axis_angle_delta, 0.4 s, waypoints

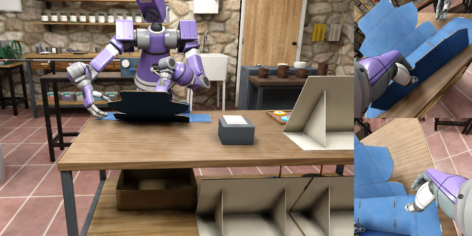R 547 -271 61, -16 81 -56, 71 -31 -64, 50, tips 15 14 124, 21 79 125, 4 79 125, -12 80 122. L 469 -19 43, -12 1 -99, -93 35 12, 0, tips 16 -41 124, 19 -53 125, 5 -51 126, -12 -49 121. Base. Camera 1902 -138 416, -95 14 -29, 14 99 1

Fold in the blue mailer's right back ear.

right position: 3.6 3.2 -1.1; rotation: -0.19 0.98 -0.03 10.8; gripper: 5.0; thumb: 0.0 0.0 0.0; index: 0.0 0.0 0.1; middle: 0.0 0.0 0.0; ring: 0.0 0.0 0.0
left position: 0.0 0.1 -0.5; rotation: 0.20 -0.35 0.92 0.4; thumb: 0.1 -2.9 -1.4; index: 0.1 1.4 -0.6; middle: 0.0 0.8 -0.4; ring: 0.1 0.6 -0.3
base: 0.0 0.0 0.0
